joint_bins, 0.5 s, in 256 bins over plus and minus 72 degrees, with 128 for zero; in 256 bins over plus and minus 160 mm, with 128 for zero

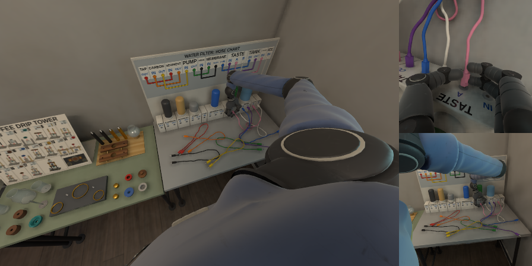R joints 52 63 -67 67 -80 -28 10, 673 -800 52, -11 -29 -95, 13 94 -31, 6, tips 0 -16 157, 15 12 161, -15 15 160. Torso joints 875. Base. Head -34 52. Camera 117 -53 904, 51 -35 -79, -57 -82 0

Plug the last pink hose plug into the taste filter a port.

129 127 128 126 128 128 127 0 128 128 128 128 128 128 128 128 128 128 128 128 128 128 128
